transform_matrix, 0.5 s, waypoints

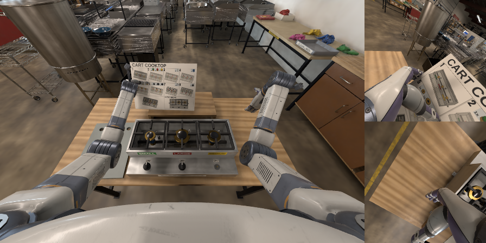R 667 -419 1042, 84 -3 -54, -54 2 -84, 96, tips 15 -12 123, 21 106 124, 4 107 125, -12 107 122, -28 104 102. L 823 286 1052, 80 -38 -47, -34 -92 17, 96, tips 15 12 123, 21 -106 124, 4 -106 125, -13 -107 121, -28 -104 102. Base. Head 0 52. Camera 125 0 1524, 62 0 -79, 0 -100 0
right matrix: -0.035 -0.536 0.843 0.667 -0.999 0.021 -0.028 -0.419 -0.003 -0.844 -0.537 1.042; gripper: 0.096; thumb: 0.015 -0.012 0.123; index: 0.021 0.106 0.124; middle: 0.004 0.107 0.125; ring: -0.012 0.107 0.122; little: -0.028 0.104 0.102
left matrix: 0.498 -0.339 0.798 0.823 -0.020 -0.925 -0.381 0.286 0.867 0.173 -0.468 1.052; gripper: 0.096; thumb: 0.015 0.012 0.123; index: 0.021 -0.106 0.124; middle: 0.004 -0.106 0.125; ring: -0.013 -0.107 0.121; little: -0.028 -0.104 0.102
base: 0.000 0.000 0.000
head: 0.001 0.906

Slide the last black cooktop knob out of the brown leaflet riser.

right matrix: -0.035 -0.536 0.843 0.667 -0.999 0.021 -0.027 -0.419 -0.003 -0.844 -0.537 1.042; index: 0.021 0.106 0.125; ring: -0.013 0.107 0.122; little: -0.028 0.105 0.102
left matrix: 0.499 -0.336 0.799 0.820 -0.019 -0.926 -0.378 0.257 0.867 0.174 -0.468 1.052; ring: -0.013 -0.107 0.122; little: -0.029 -0.105 0.102
